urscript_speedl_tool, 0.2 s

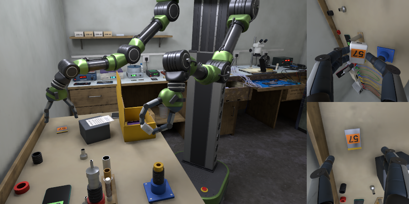R -443 402 909, 5 100 0, 92 -4 40, 115, tips 0 -68 148, 12 64 150, -12 64 150. L -15 309 625, -65 70 -29, 75 65 -12, 35, tips 0 26 145, 12 -26 146, -12 -26 146. Base. Camera 485, 0 34 94, 100 0 0

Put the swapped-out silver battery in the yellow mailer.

speedl(in_tool([0.000, 0.000, 0.000, 0.00, 0.00, 0.00]), a=5) # right
rq_move(0) # right
set_thumb([0.000, -0.011, -0.001]) # right
set_index([0.000, 0.019, -0.007]) # right
set_middle([0.000, 0.019, -0.007]) # right
speedl(in_tool([0.000, 0.000, 0.000, 0.00, 0.00, 0.00]), a=5) # left
rq_move(215) # left
set_thumb([0.000, 0.000, 0.000]) # left
set_index([0.000, 0.000, 0.000]) # left
set_middle([0.000, 0.000, 0.000]) # left
set_base([0.000, 0.000, 0.00])
